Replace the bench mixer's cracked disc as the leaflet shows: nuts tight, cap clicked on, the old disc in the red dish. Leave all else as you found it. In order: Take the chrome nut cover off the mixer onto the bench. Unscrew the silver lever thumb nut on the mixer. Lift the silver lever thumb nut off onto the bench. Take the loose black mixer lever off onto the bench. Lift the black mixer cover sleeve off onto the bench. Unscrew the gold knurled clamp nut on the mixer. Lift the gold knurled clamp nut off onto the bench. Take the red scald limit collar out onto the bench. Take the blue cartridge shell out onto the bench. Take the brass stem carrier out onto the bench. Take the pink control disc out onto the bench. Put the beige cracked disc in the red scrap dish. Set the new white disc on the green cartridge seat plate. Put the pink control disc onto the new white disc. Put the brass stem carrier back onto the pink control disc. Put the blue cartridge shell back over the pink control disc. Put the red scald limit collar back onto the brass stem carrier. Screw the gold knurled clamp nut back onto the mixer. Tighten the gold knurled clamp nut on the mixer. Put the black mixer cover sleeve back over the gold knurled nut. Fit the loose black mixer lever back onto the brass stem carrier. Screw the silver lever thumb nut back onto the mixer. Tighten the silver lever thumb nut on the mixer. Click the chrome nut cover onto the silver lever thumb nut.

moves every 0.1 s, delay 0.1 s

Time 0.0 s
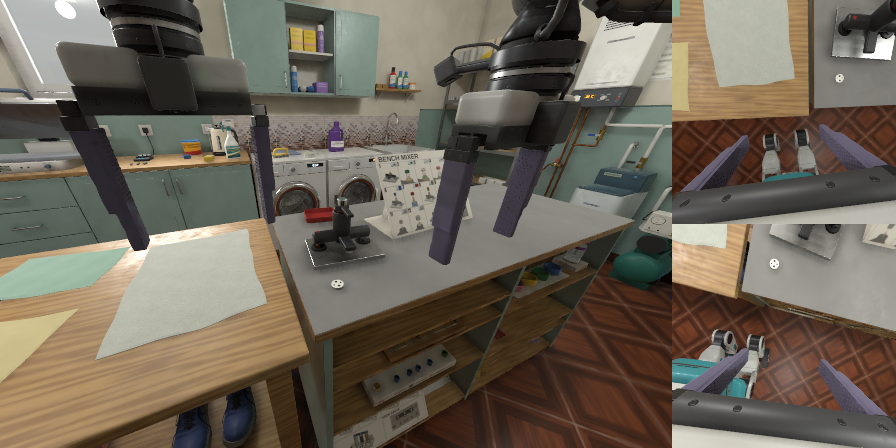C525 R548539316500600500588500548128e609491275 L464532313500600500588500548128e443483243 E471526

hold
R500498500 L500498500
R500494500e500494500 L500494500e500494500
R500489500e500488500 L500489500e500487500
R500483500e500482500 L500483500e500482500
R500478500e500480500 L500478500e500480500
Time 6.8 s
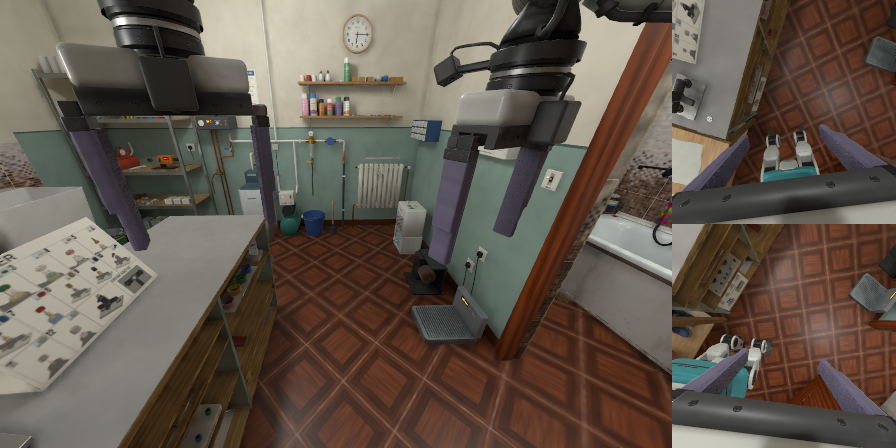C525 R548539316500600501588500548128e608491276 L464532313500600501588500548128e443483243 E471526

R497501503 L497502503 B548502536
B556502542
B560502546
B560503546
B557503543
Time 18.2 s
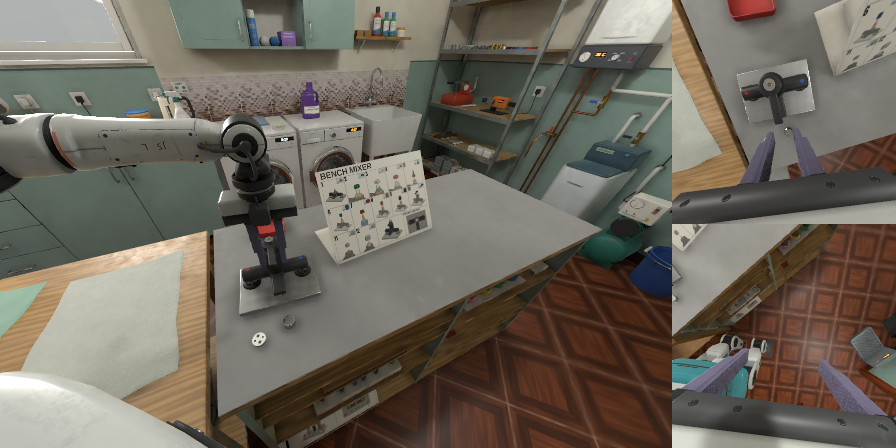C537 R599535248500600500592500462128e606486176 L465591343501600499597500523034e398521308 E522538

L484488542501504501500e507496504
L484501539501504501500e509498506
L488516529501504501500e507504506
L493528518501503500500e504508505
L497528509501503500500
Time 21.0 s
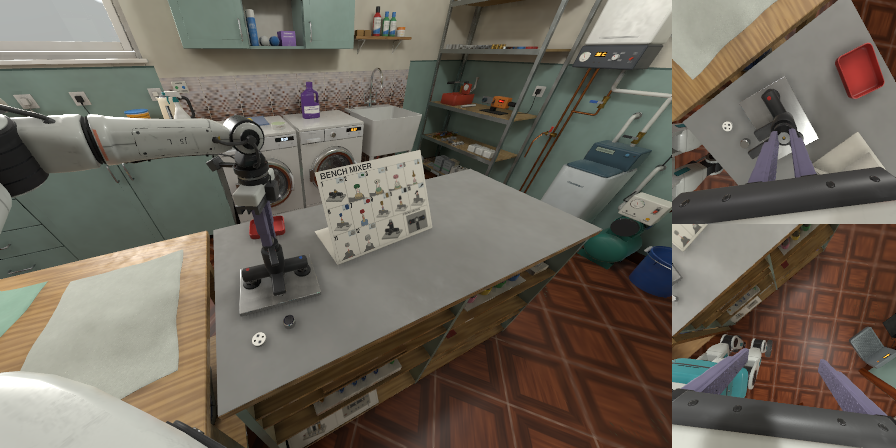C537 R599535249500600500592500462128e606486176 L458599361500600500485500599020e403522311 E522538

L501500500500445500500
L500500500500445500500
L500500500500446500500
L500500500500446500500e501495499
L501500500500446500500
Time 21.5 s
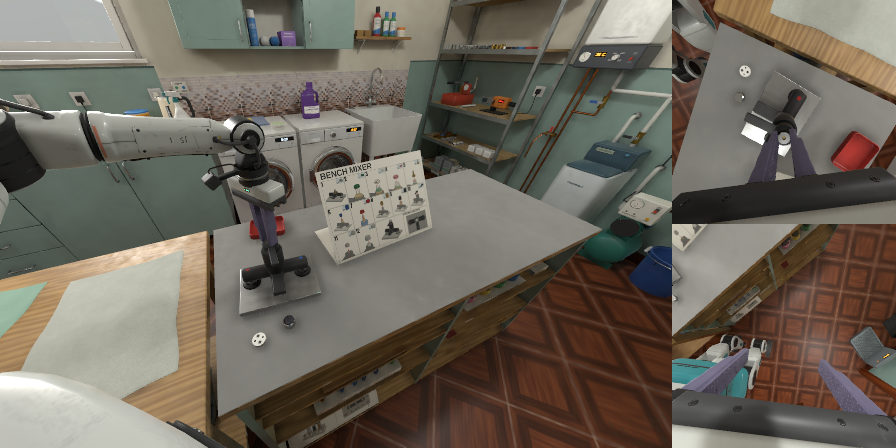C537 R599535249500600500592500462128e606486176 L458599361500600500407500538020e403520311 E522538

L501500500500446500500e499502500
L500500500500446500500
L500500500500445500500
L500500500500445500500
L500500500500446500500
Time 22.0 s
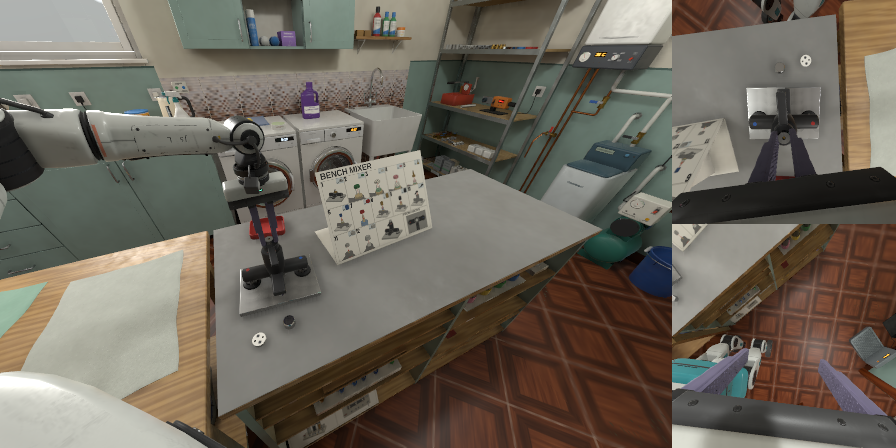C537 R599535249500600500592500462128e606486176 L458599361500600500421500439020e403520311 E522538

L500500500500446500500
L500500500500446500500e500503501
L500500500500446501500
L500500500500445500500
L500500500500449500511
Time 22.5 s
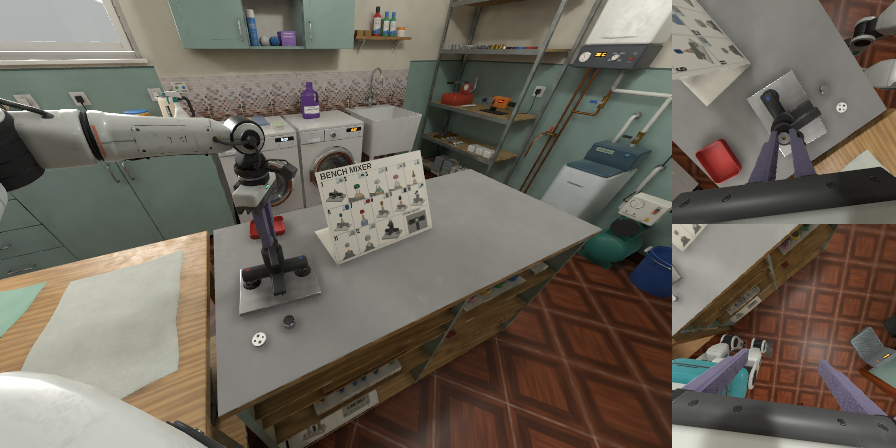C537 R599535248500600500592500462128e606486176 L458599361500600500512500401020e403521311 E522538

L500500500500469500500
L500500500500489500500
hold
hold
hold
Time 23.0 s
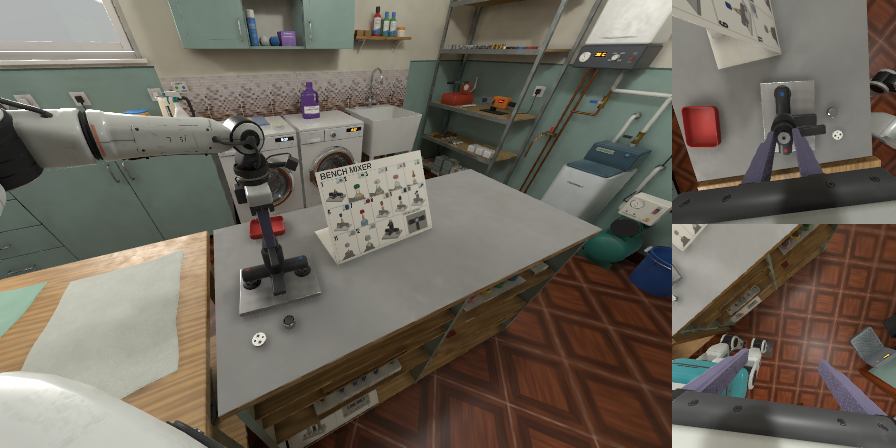C537 R599535249500600500592500462128e606486176 L458599361500600500539500408031e403520311 E522538

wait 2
L500500500500523500500
L500500500500546500500e500500500
L500500500500554500500
L500499501500555500500
L499500500500555500500
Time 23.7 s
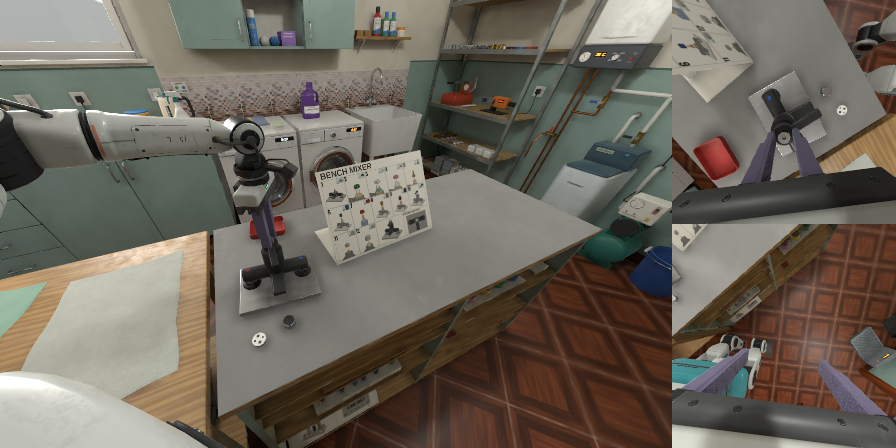C537 R599535249500600500592500462128e606486176 L458599361500600500475500403031e403521311 E522538

L500500500500554500500
L500501500500554500500e500501500
L500500500500555500500
L500500500500555500500
L500500500500554500500
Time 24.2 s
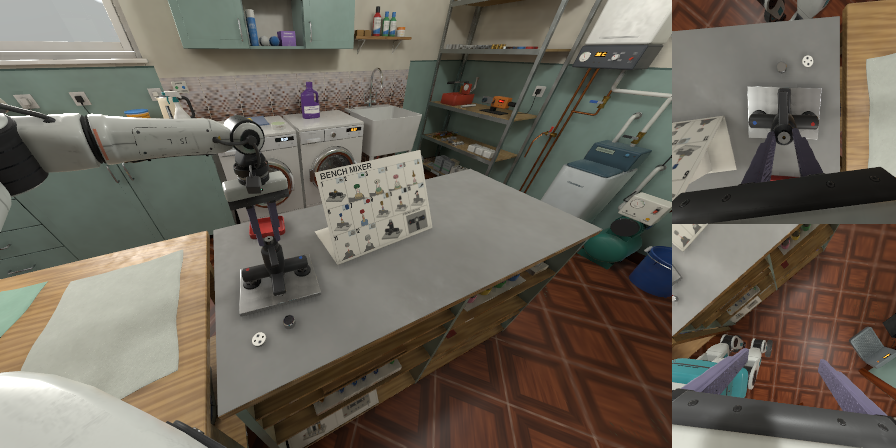C537 R599535249500600500592500462128e606486176 L458599361500600500404500473031e402523311 E522538

L500500500500554500500
L500500500500555500500e500499500
L500500500500555500500
L500500500500554500500
L500500500499554500500
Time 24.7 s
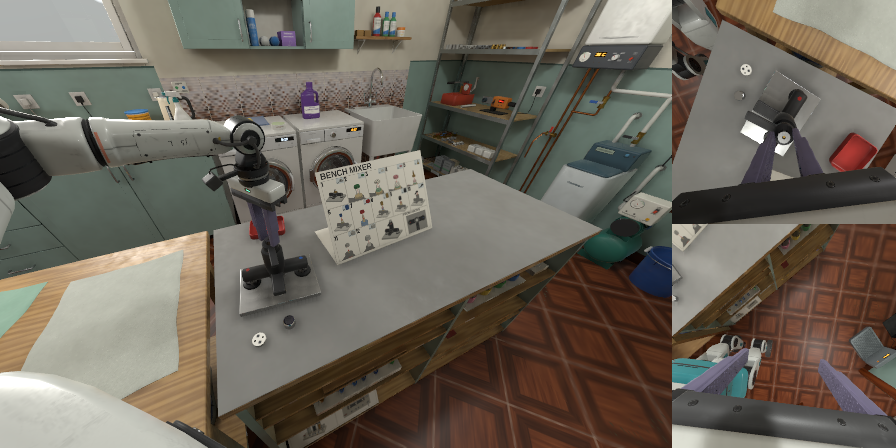C537 R599535248500600500592500462128e606486176 L458599361500600500428499570031e402525311 E522538

L500500500499555500500
L500500500500555499500
L500500500500554500500e499500499
L500500500500554500500
L500500500500555500500
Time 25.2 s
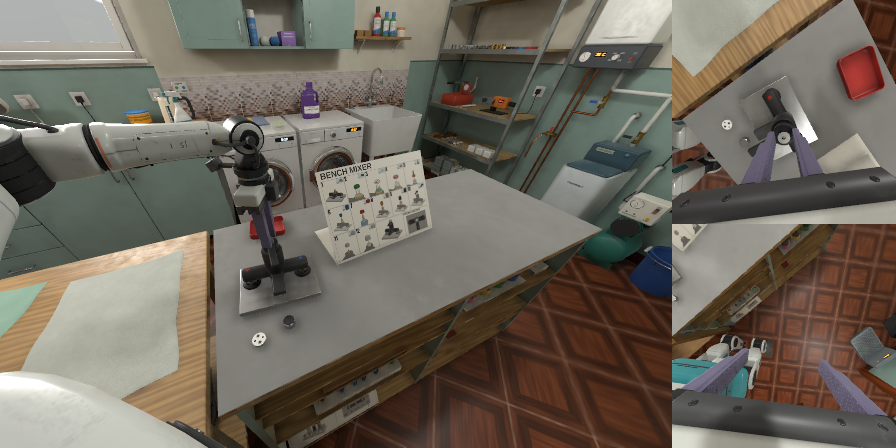C537 R599535249500600500592500462128e606486176 L458599361500600500524500597031e402526312 E522538

L499500500500555500500
L500500501500554500500e501500501
L500500500499554500500
L500500500500554500500
L500500500500554500500
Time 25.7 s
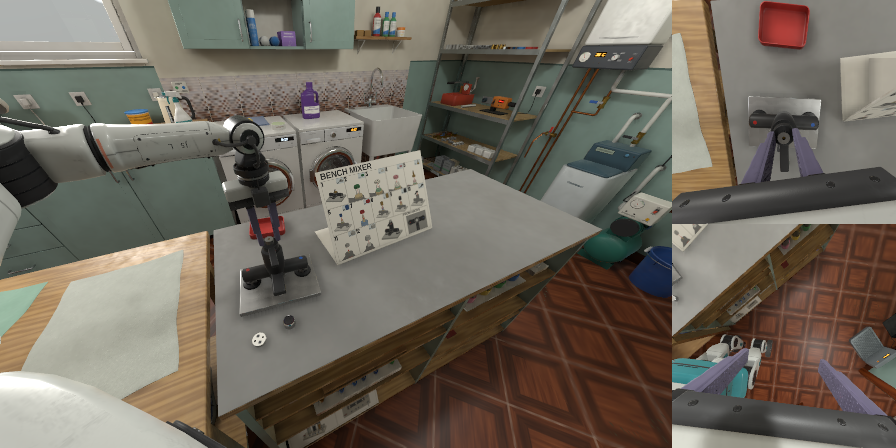C537 R599535248500600500592500462128e606486176 L458599361500600500596500529031e401528312 E522538

L500500500500551500500e500500500
L500500500500532500500
hold
hold
L500500500500500500469
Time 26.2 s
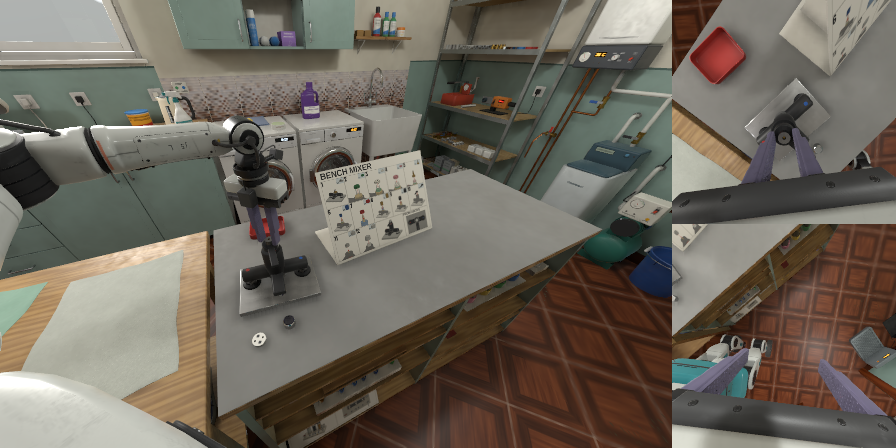C537 R599535248500600500592500462128e606486176 L458599361500600500596500470031e401528312 E522538

hold
hold
hold
hold
hold
L500500500500477500500
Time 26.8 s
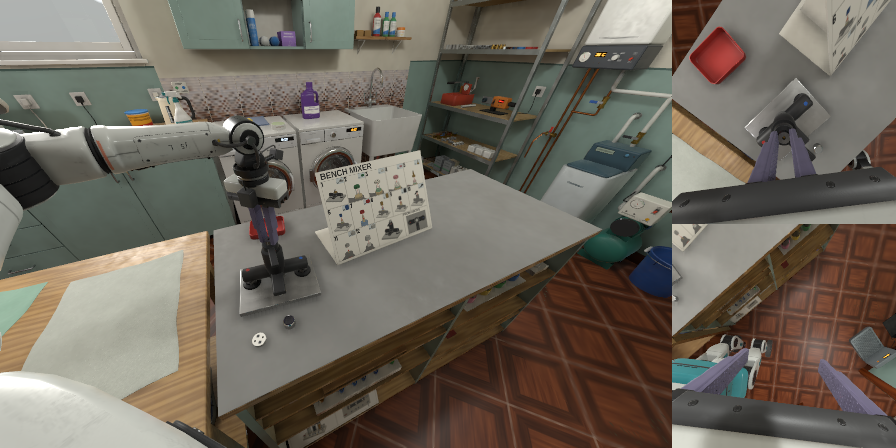C537 R599535248500600500592500462128e606486176 L458599361500600500595500470020e401528312 E522538

L500500500500454500500
L500500500500446500500
L500500500500446500500e501496500
L500500500500446500500
L500500500500445500500
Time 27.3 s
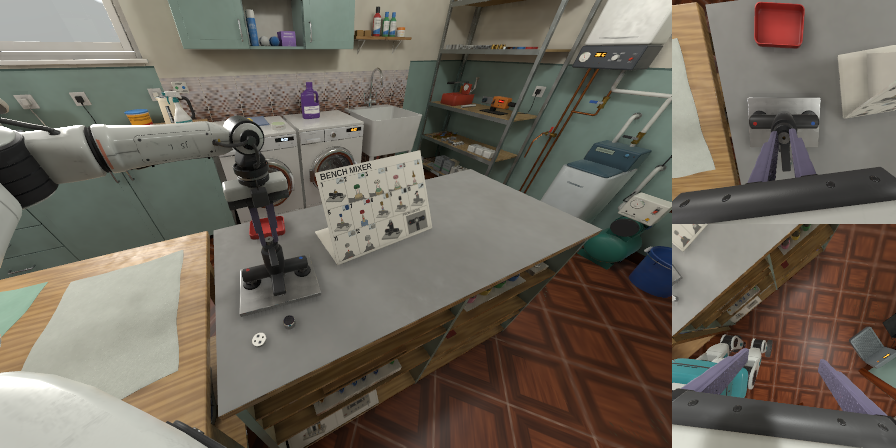C537 R599535249500600500592500462128e606486176 L458599361500600500579500561020e401527312 E522538

L500500500500445500500
L500500500500446500500e501497500
L500500500500446500500
L500500500500445500500
L500500500500445500500e501496500
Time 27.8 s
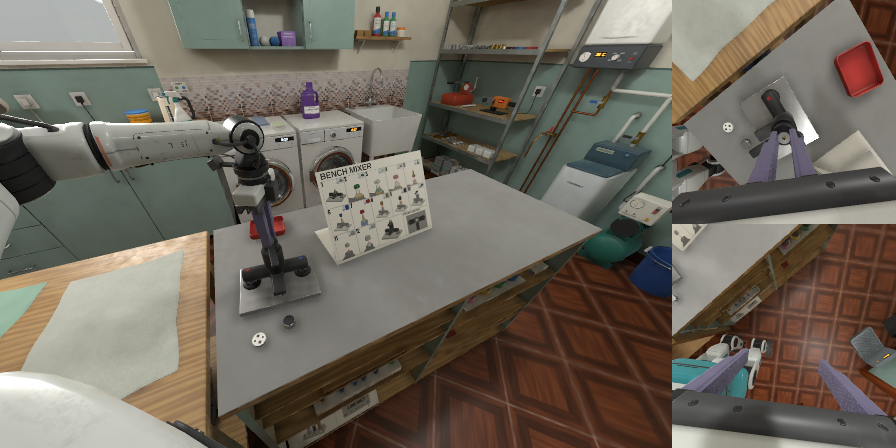C537 R599535249500600500592500462128e606486176 L458599361500600500487500599020e402526312 E522538

L500500500500446500500
L500500500500446500500
L500500501500445500500
L500500501500445501500e502495500
L500500501501446501500
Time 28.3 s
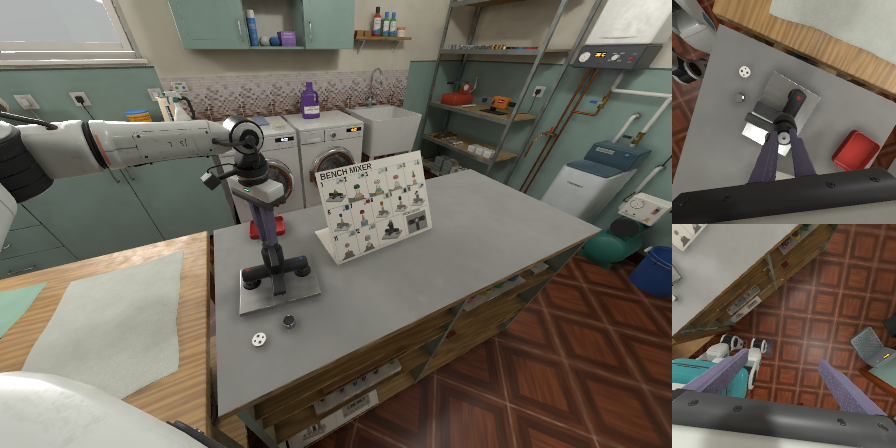C537 R599535249500600500592500462128e606486176 L458599361500600499408501539020e402524312 E522538

L500500500501446501500
L500500501501445500500
L500500501500445500500e501495499
L500500501500446500500
L500500501501446501500
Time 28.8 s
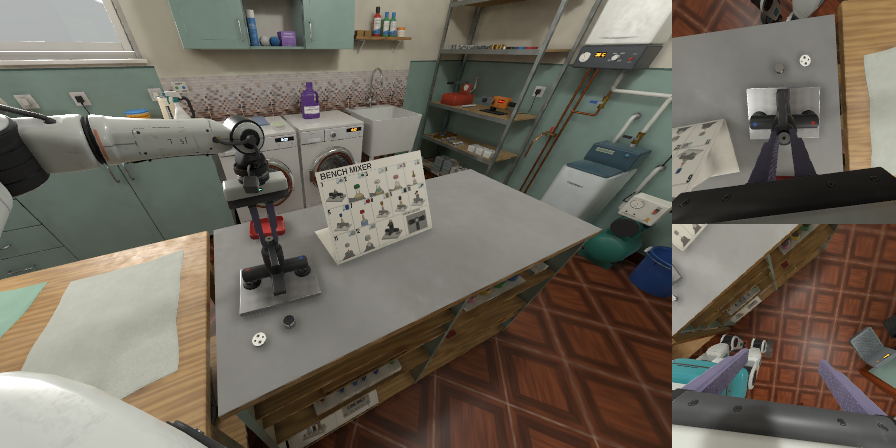C537 R599535249500600500592500462128e606486176 L458599361500600499420500440020e403522311 E522538

L500500500501445501500
L500500501500445500500e501495499
L499500501500446500500
L500500500500446500500
L500500500501449501510
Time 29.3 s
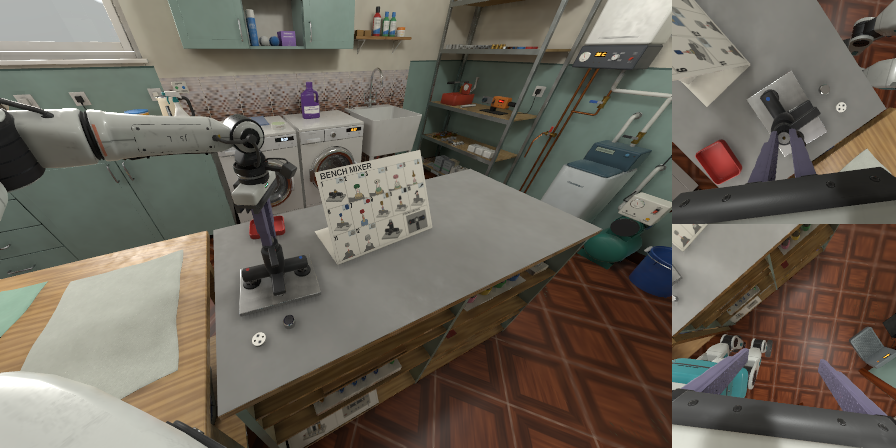C537 R599534249500600500592500462128e606486176 L458599361500600500511500401020e403521311 E522538

L500500500500469500500
L499500500500489500500
hold
L500500500
hold
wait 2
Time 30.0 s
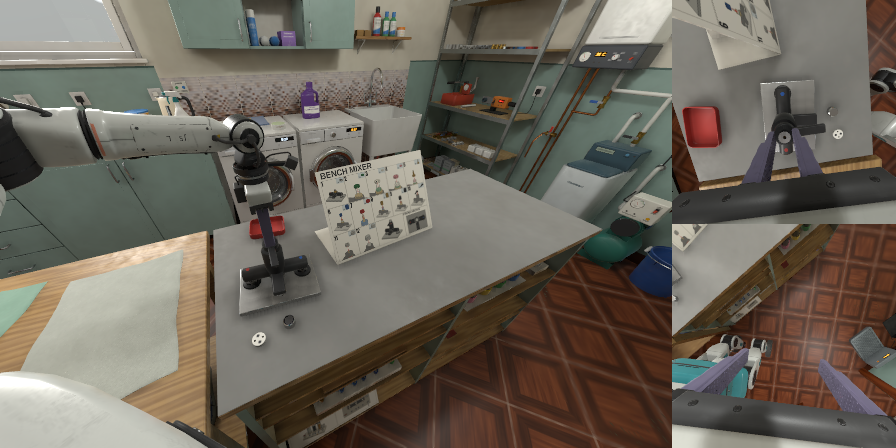C537 R599534248500600500592500462128e606486176 L458599361500600500538500408030e403520311 E522538

L500500500500523500500
L500500500500547500500e500499500
L500500500500554500500
L501500500500554500500
L500501499500555500500
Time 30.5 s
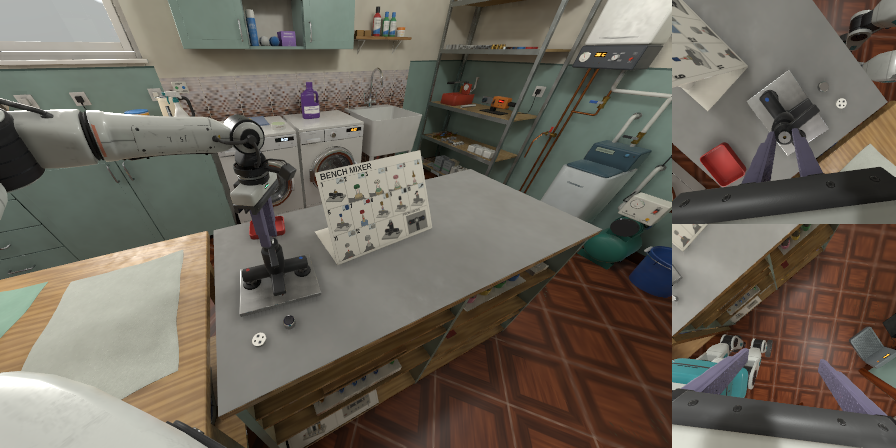C537 R599535248500600500592500462128e606486176 L458599361500600500464500407030e403521311 E522538

L500500500500555500500
L499500500500554500500
L500500500500554500500e500501500
L500500500500555500500
L500499500500555500500
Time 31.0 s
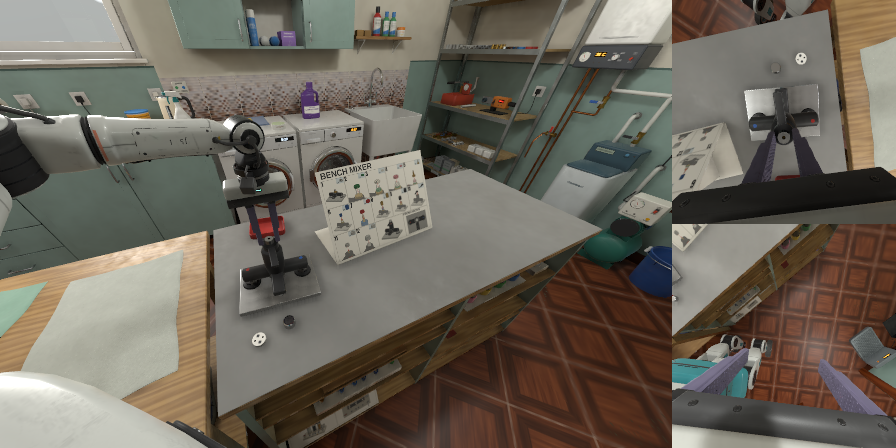C537 R599534249500600500592500462128e606486176 L458599361500600500401500485030e402523311 E522538

L500500500500554500500
L500501500500554500500e499502500
L500500500500554500500
L500500500499554500500
L500500500499555500500e501501501
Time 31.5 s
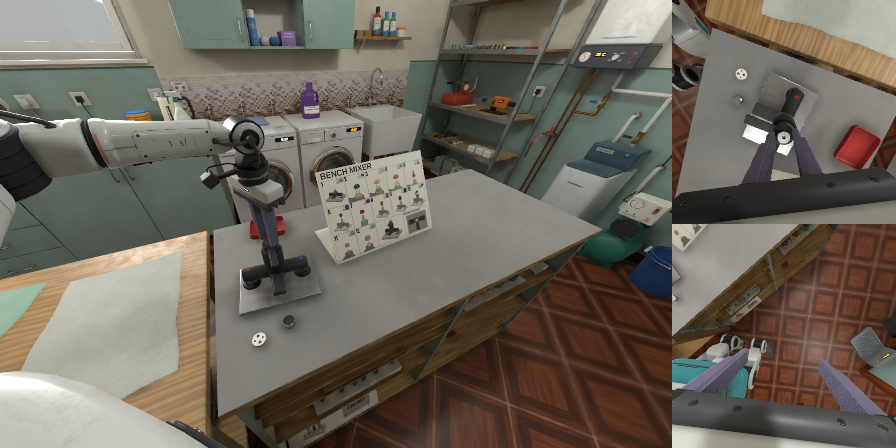C537 R599535249500600500592500462128e606486176 L458599361500600500436500577030e402525312 E522538

L500500500500555500500
L500500500500555500500
L500500500500554500500
L500500500500554500500e500500500
L500500500500555500500
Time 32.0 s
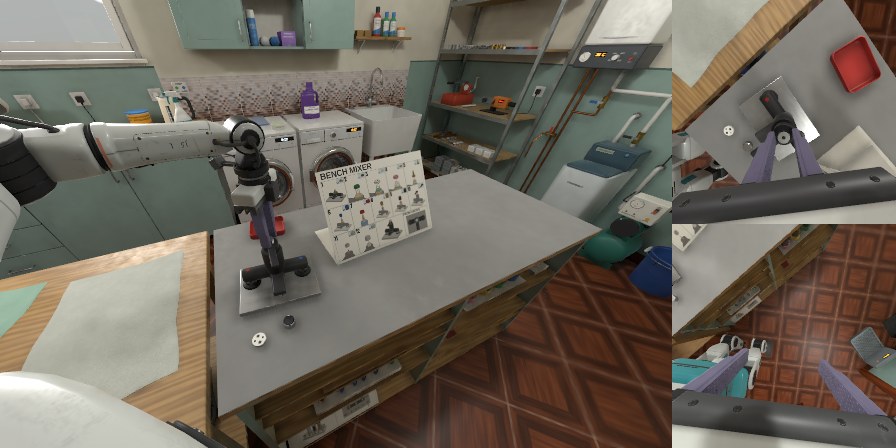C537 R599535248500600500592500462128e606486176 L458599361500600500534500594030e402526311 E522538

L500500500499555500500
L500501500499554500500
L500500501500554500500
L500500500500554500500e499499499
L500500499500555500500
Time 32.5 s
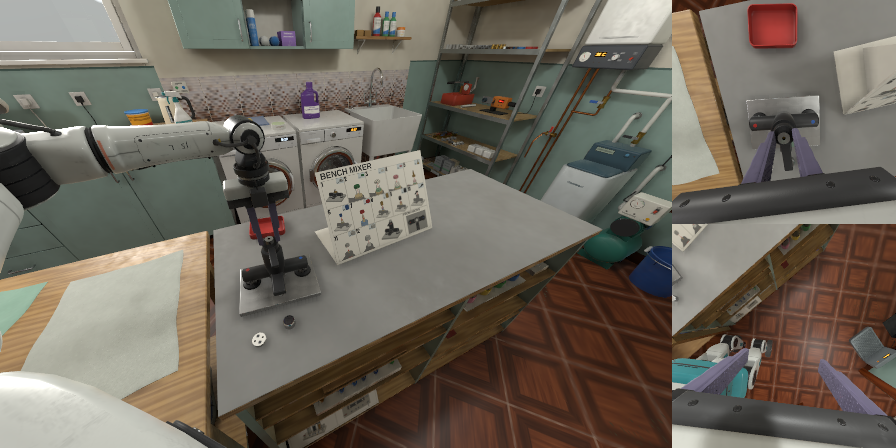C537 R599535249500600500592500462128e606486176 L458599361500600500598500518030e402527312 E522538

L500499500500551500500
L500500500500531500500
L500500500500511500500
hold
L500500500500499500469
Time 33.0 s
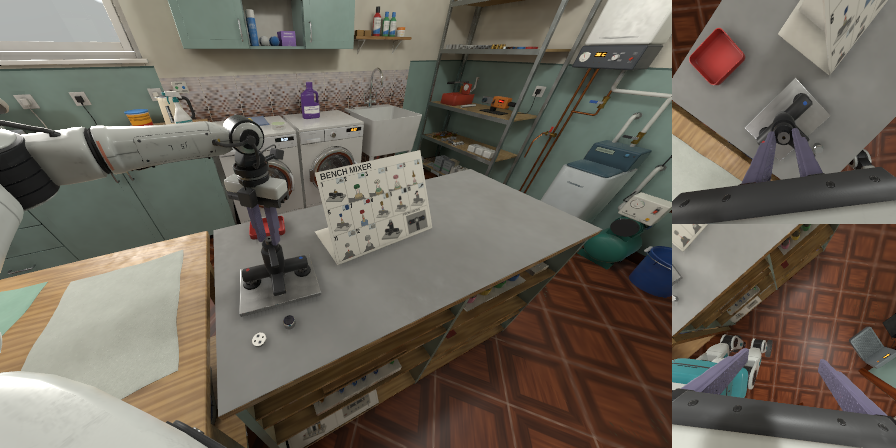C537 R599535249500600500592500462128e606486176 L458599361500600500595500469030e401528312 E522538

hold
hold
hold
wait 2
L500500500500477500500
L500500500500454500500e501496500
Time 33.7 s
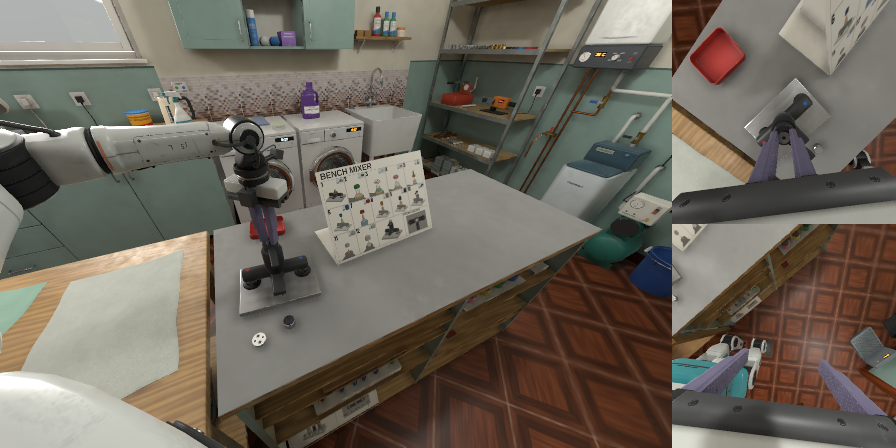C537 R599535248500600500592500462128e606486176 L458599361500600500597500474021e401528312 E522538

L500500500500447500500
L500500500500446500500
L500500500500445500500
L500500500500445500500e501497500
L500500500500446500500
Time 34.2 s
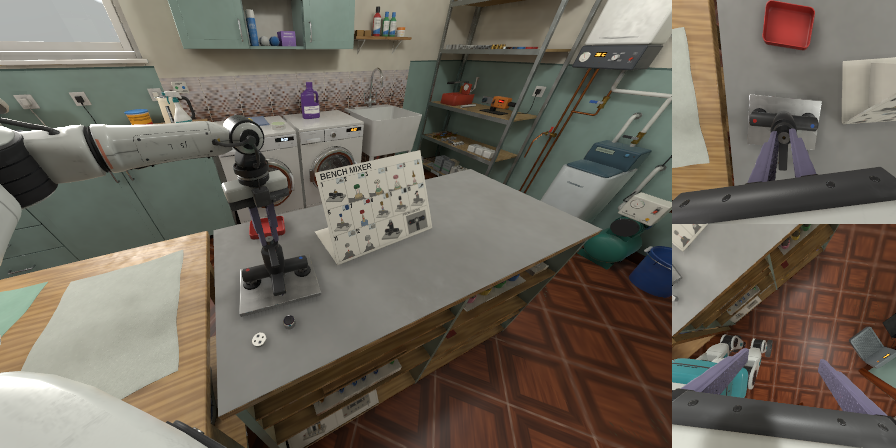C537 R599535248500600500592500462128e606486176 L458599361500600500572500569021e402527312 E522538

L500500500500446500500
L500500500500446500500
L500500500500446500500e502494500
L500500500500445500500
L500500500500445500500
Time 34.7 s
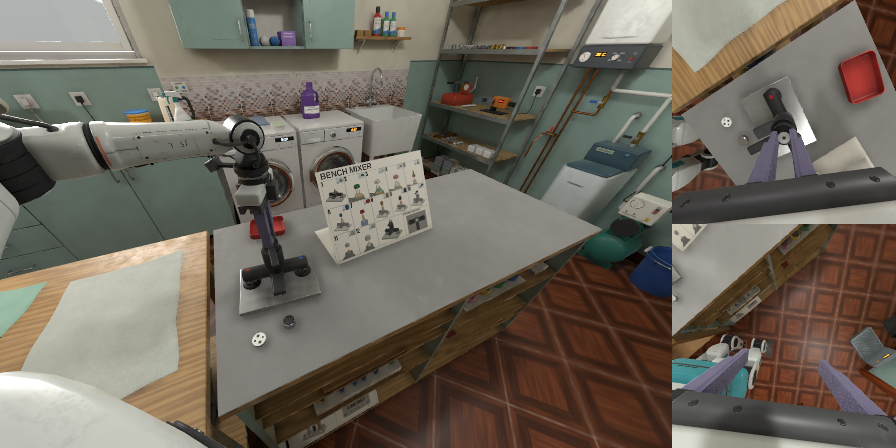C537 R599535249500600500592500462128e606486176 L458599361500600500478500598021e402525312 E522538

L500500500500446500500
L500500500500446500500
L500500500500445500500e501496500
L500500500500445500500
L500500500500446500500
